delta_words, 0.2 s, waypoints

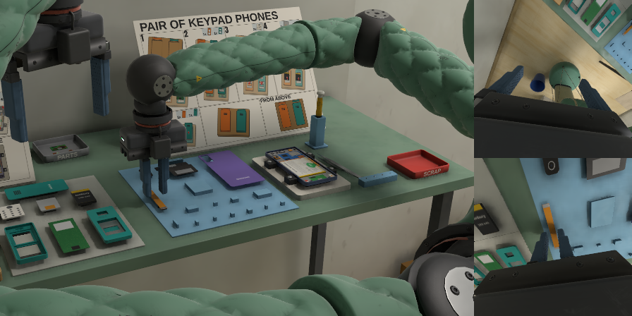R -137 574 1139, 1 100 0, 89 -1 45, 20. L -205 302 784, 0 100 0, 64 0 77, 110. Camera 604, 1 41 91, 100 -3 0

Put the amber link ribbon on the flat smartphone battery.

R left 3 down 11 away 6 tipaway 0 L away 1 tipaway 0
